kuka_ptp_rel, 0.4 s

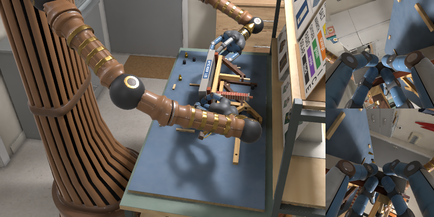R joints 41 62 -97 52 137 -105 -91, 608 -189 170, -63 73 -27, 19 48 86, 17, tips 0 -18 178, 20 1 179, -1 18 179, -18 1 179. L joints 42 64 -101 54 140 -103 -91, 605 192 170, -62 -74 -28, -20 49 -85, 16, tips 0 19 178, 18 1 179, 1 -17 179, -18 -2 179. Torso joints 509. Base. Camera 759 -1334 1052, -21 76 -61, 97 22 -5

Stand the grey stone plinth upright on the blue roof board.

R: PTP_REL {A1 0.05, A2 -0.21, A3 0.15, A4 0.79, A5 -0.14, A6 0.56, A7 0.55}
R: GRIP(13.6)
R: SET_thumb({thumb_x 0.0, thumb_y 1.0, thumb_z 0.5})
R: SET_index({index_x -1.2, index_y -0.8, index_z 0.4})
R: SET_middle({middle_x 0.1, middle_y -1.2, middle_z -0.1})
R: SET_ring({ring_x 2.5, ring_y -0.5, ring_z -0.5})
L: PTP_REL {A1 0.00, A2 -0.21, A3 0.17, A4 0.73, A5 -0.16, A6 0.58, A7 0.51}
L: GRIP(14.2)
L: SET_thumb({thumb_x 0.0, thumb_y -1.0, thumb_z 0.1})
L: SET_index({index_x -0.9, index_y -0.7, index_z -0.2})
L: SET_middle({middle_x 0.1, middle_y 0.9, middle_z -0.3})
L: SET_ring({ring_x 2.1, ring_y 1.8, ring_z -0.3})
